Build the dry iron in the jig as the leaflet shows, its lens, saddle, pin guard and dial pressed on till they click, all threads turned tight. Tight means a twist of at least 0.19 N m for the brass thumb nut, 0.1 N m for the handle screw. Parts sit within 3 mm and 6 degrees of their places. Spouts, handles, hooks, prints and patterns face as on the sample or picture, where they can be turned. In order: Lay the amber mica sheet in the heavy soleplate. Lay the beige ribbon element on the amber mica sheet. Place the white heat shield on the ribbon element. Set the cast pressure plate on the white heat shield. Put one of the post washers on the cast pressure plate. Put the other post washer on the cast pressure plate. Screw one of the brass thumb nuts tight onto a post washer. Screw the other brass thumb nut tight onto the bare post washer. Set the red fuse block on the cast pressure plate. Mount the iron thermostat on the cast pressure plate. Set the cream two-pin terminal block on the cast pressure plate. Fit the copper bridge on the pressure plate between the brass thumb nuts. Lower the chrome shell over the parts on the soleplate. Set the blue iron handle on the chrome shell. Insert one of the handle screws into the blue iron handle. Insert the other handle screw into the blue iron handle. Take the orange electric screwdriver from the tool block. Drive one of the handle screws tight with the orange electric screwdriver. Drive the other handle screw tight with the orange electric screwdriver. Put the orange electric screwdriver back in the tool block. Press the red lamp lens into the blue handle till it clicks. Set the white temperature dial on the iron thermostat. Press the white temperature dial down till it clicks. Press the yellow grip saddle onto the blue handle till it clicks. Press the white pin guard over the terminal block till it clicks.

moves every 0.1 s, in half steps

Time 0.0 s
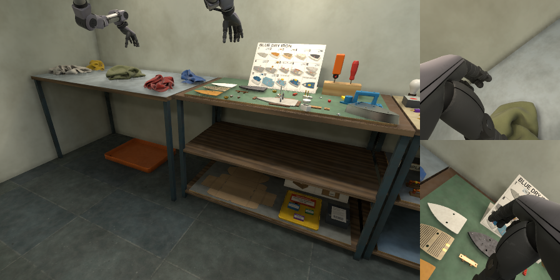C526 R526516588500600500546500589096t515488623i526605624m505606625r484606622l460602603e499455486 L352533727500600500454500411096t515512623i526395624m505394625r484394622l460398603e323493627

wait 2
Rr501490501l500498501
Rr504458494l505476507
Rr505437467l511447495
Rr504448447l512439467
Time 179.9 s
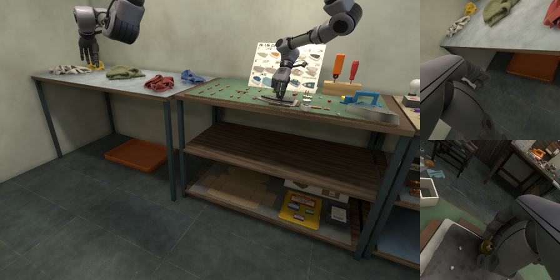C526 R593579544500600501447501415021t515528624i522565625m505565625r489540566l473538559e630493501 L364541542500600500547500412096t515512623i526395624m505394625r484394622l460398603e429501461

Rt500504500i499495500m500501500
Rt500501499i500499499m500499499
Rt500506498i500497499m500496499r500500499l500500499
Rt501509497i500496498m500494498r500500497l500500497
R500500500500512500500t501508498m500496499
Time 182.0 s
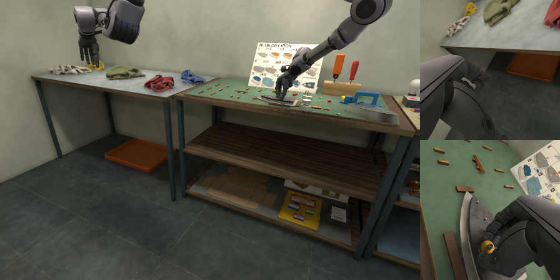C526 R592579544500600500482500598017t515532624i522563625m505563625r488543555l472540551e626486459 L364541542500600500547500412096t515512623i526395624m505394625r484394622l460398603e429501461

R499500502500588500500
R499500502500600500500
R499500502501606498500
R499500502501608498500
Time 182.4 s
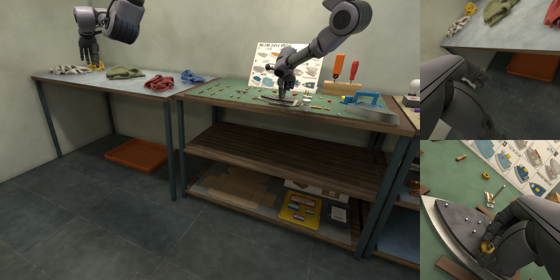C526 R592579545499600500551500586017t515531624i522563625m505563625r488543555l472540551e609495454 L364541542500600500547500412096t515512623i526395624m505394625r484394622l460398603e429501461

R499500502501610498500
R501500502500610500500
R501500502498608499500
R501500502498606499500
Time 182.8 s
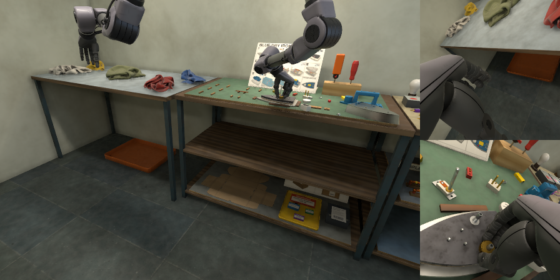C526 R592579545499600501597500524017t515531624i522563625m505563625r488543555l472540551e593505462 L364541542500600500547500412096t515512623i526395624m505394625r484394622l460398603e429501461

R499500502498592499500
R500500500496574499500
R500500500496548499500
hold
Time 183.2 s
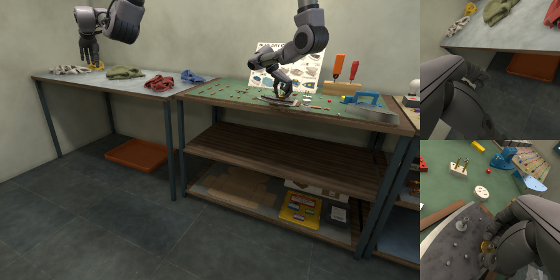C526 R592579545500600501598500480017t515531624i522563625m505563625r488543555l472540551e589511473 L364541542500600500547500412096t515512623i526395624m505394625r484394622l460398603e429501461

R500500500
hold
Rt501510497i500494498m500495498
Rt500504499i500498499m500498499
Rt500499500i500501500m500501500
hold
Rt500499500i500501500m500501500
Rt500499500i500501500m500501500
Rt500498500i500502500m500502500
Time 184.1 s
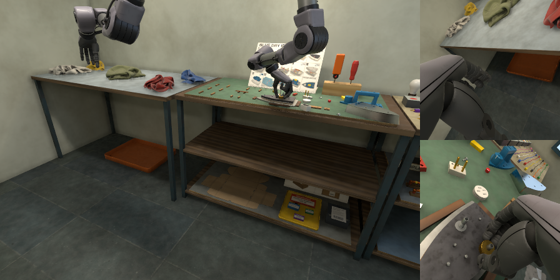C526 R592579545500600500598500479021t515529624i522565625m505565625r488543555l472540551e589511474 L364541542500600500547500412096t515512623i526395624m505394625r484394622l460398603e429501461

Rt500495500i500505500m500505500r500499502l500499502
Rr500499505l500499504
Rt500497500m500502500r500499505l500499504
Rr500499505l500499505
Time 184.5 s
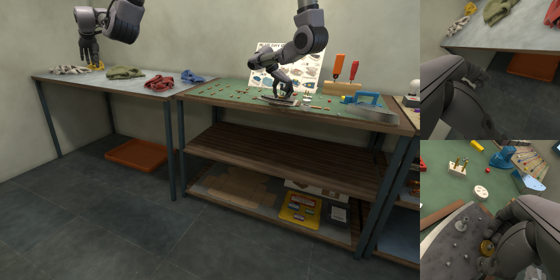C526 R592579545500600500598500479030t515525624i522569625m505569625r488542560l473539554e589511474 L364541542500600500547500412096t515512623i526395624m505394625r484394622l460398603e429501461

R498500499500480500500r500499505l500499504
R498500499500452500500r500499504l500499504
R499500498500426500500r500499503
R499500496500406500500r500499502
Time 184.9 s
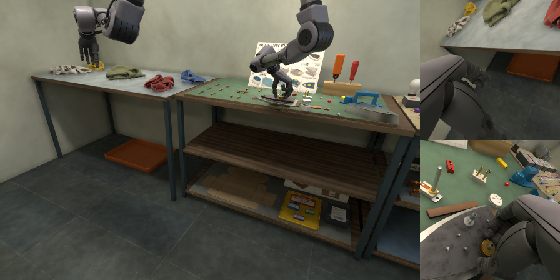C526 R592579545500600500598500517030t515524624i523570625m505569625r489541565l473538559e590509467 L364541542500600500547500412096t515512623i526395624m505394625r484394622l460398603e429501461

R499500496502394501500
R501500496502390501500
R501498498502392501500
R501498498502394501500
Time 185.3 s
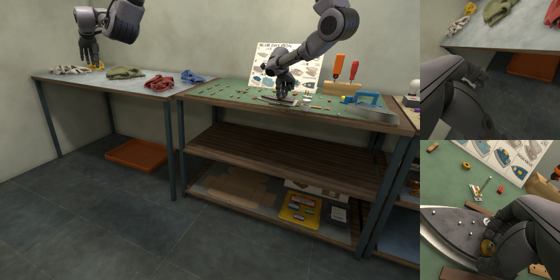C526 R592579544501600500566500575030t515524624i523570625m505569625r489540566l473538559e601499455 L364541542500600500547500412096t515512623i526395624m505394625r484394622l460398603e429501461

R501500496502390501500
R503500497501394502500
R502498499499400502500
R502498501499412502500
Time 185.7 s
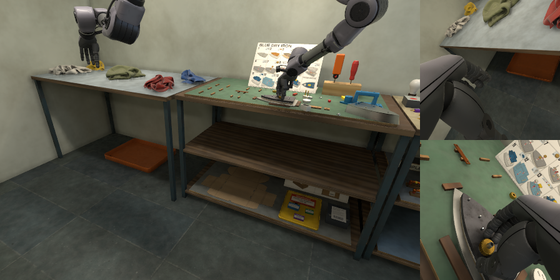C526 R592579544501600500487500599030t515524624i523570625m505569625r489540566l473538559e620488456 L365541542500600500547500412096t515512623i526395624m505394625r484394622l460398603e429501461

R500498500501418502500
R504500499500424500500
R504500501500426500500
R502500501500426500500
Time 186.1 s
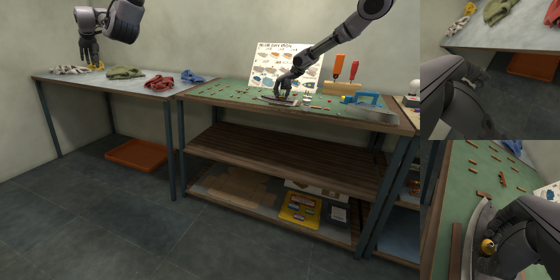C526 R592579544500600501438500578030t515524624i523570625m505569625r489540566l473538559e633482466 L364541542500600500547500412096t515512623i526395624m505394625r484394622l460398603e429501461

R502500501500422500500
R502500501498422499500
R501498502498418499500
R500498500498412499500
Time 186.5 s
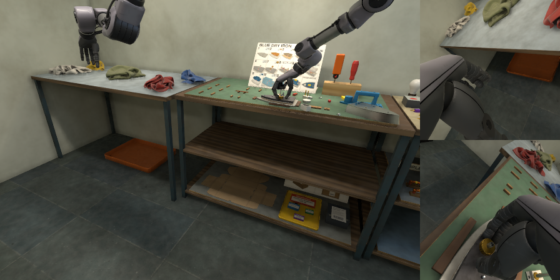C526 R593579544501600501405500532030t515524624i523570625m505569625r489540566l473538559e645475485 L364541542500600500547500412096t515512623i526395624m505394625r484394622l460398603e429501461

R500498500498402501500
R499498502498396501500
R501498504498394499500
R501500502496390499500
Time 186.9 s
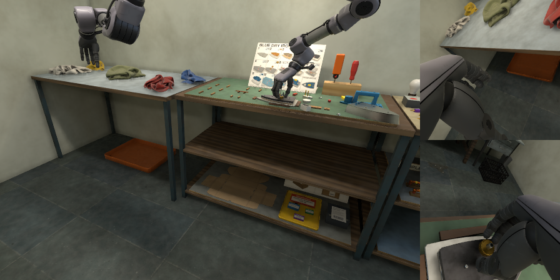C526 R593579545500600502409501459030t515524624i523570625m505569625r489540566l473538559e643478499 L364541542500600500547500412096t515512623i526395624m505394625r484394622l460398603e429501461

R499502502496396499500
R498502499499412498500
R501500498499436498500
R502500499497464497500
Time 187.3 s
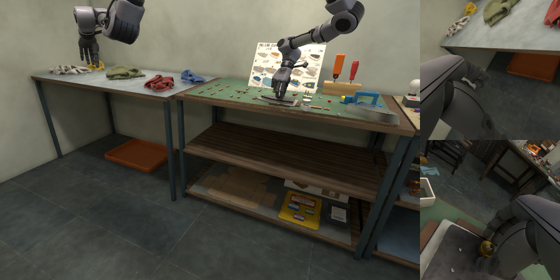C526 R593579544499600501445500416030t515524624i523570625m505569625r489540566l473538559e631492501 L364541542500600500547500412096t515512623i526395624m505394625r484394622l460398603e429501461

hold
hold
R500500500501500498500t500502500i500498500m500498500
Rt500506500i499494500m500495500
